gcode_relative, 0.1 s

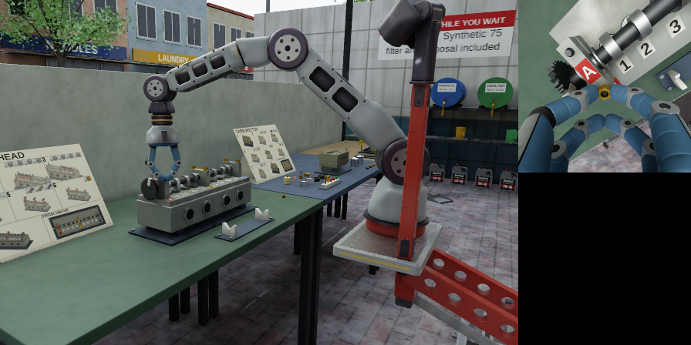R 888 301 198, -6 4 -100, -61 -79 0, 10, tips 18 -13 147, 18 13 147, -18 6 145, -18 -7 145. Base. Camera 57 1088 441, 53 -83 -20, -84 -54 2

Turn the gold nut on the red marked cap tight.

G91 G1 X-0.5 Y-3.8 Z0.2 A0.0 B0.0 C11.7 S10.6
